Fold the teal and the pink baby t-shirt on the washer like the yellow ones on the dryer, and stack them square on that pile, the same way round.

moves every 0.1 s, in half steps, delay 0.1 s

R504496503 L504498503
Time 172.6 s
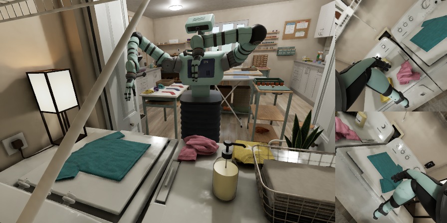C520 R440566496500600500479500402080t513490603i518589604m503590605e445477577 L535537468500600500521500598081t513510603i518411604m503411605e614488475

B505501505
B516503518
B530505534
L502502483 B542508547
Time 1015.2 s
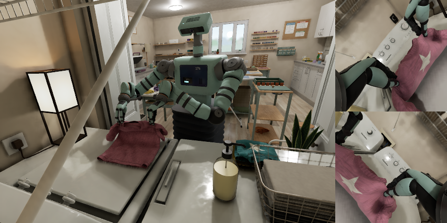C520 R436584442494596471479471407000t513533606i518543606m502540605e434574545 L476584434486597478552526582000t513470606i519458605m503462605e557581440

hold
hold
hold
hold
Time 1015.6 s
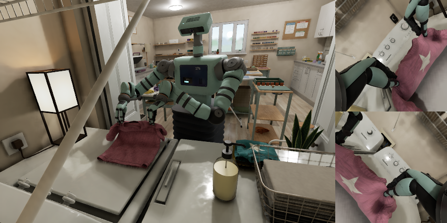C520 R436584442494596471479471407000t513533606i518543606m502540605e434574545 L476584434486597478552526582000t513470606i519458605m503462605e557581440

hold
hold
hold
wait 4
R501488497498500501500 L502488496497500499500
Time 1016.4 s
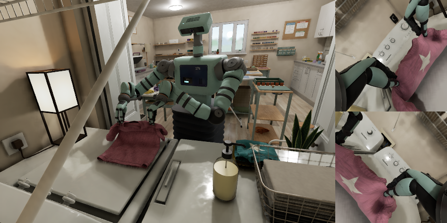C520 R436584442494596471479471407000t513533606i518543606m502540605e434574545 L476584434486597478552526582000t513470606i519458605m503462605e557581440

R500478493497500502500 L502478492496498501500
R500474490494502502500 L499474488496498501500
R500472490492502503500 L499472484494500499500
R498468487492502503500 L499468481493500500500
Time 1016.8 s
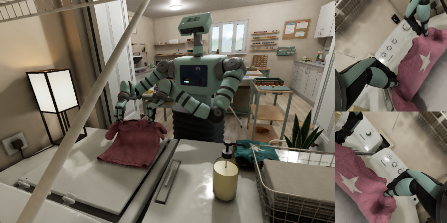C520 R435581440493595469479468408000t513533606i518543606m502540605e433573544 L475581432487596476551528582000t513469606i519458605m503462606e556580439

R499464484492502503500 L498464480493498500500e490478485
R497462482491502501500 L497462478493498500500e489474484
R496460481490502502500 L497460478491498501500e489474484
R497460478489502505500 L497458475491498501500
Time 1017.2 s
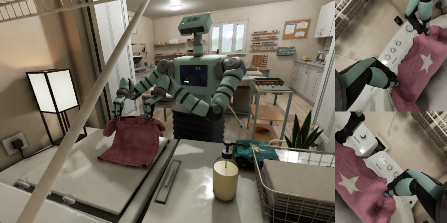C520 R434574436491593463478462410000t513533606i518543606m502540605e433571540 L474574427487595471550532580000t513469606i519458605m503462606e554576437

R496458476489502505500 L495456472490498500500
R495454475488502504500 L494456470490498500500
R493454473488502504500 L494456467490498500500
R494456470488502504500 L493454466490498500500
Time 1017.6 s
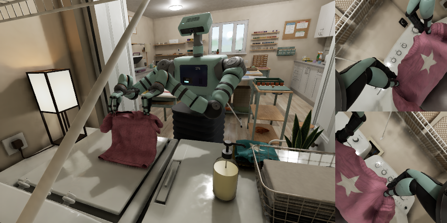C520 R433565431488589456478454414000t513533606i518543606m502540605e433570535 L472565421488592464549537579000t513469606i519458605m503462606e551570433

R494454467488502504500 L492454464490498502500e495458475
R493454469488502504500 L494456463490498502500e498456472
R492456467490500502500 L494456463491500501500e499456474
R492456464490500502500 L493456461492500503500
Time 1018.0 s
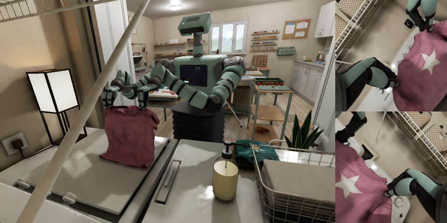C520 R430556423486585449478447418000t513533606i518543606m502540605e433567529 L470556412488589457548543577000t513469606i519458605m503462606e549561429

R491456462491500504500 L492456460491500504500
R490458461492500503500 L492458460491500504500
R490460461492500503500 L492460460492500503500
R491460462491500504500 L492460460492500503500
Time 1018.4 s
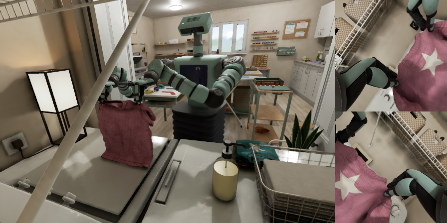C520 R427547415484581443479441422000t513533606i518543606m502540605e433562521 L467547403487586451547549574000t513469606i519458605m503462605e549553424

R491462462490502502500 L491462462492500503500
R491464462491502501500 L492466464492500503500
R491466462492500503500 L492468464491500501500e504462488
R491468465492500503500 L492470467492502503500
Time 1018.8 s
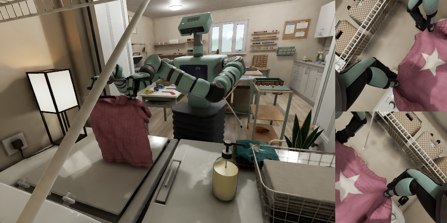C520 R425539406483577438480436426000t513533606i518543606m502540605e435558514 L464539394486583447546553571000t513469606i519458605m503462606e549545421

R493472469494500502500 L493472469492502503500
R494476470494500502500 L493476473494500502500
R493476473494500502500 L495478475495500503500
R494478477 L496480476497500502500
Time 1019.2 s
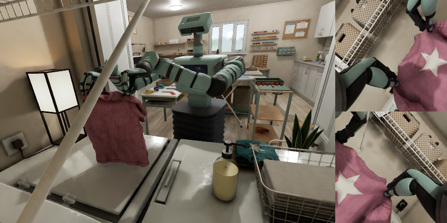C520 R422534398482574435481433429000t513533606i518543606m502540605e436552508 L462533387485580443545557568000t513469606i519458605m503462605e549538420

R496482481497500502500 L497482482496500501500
R500488490 L500488490
R502492499
hold
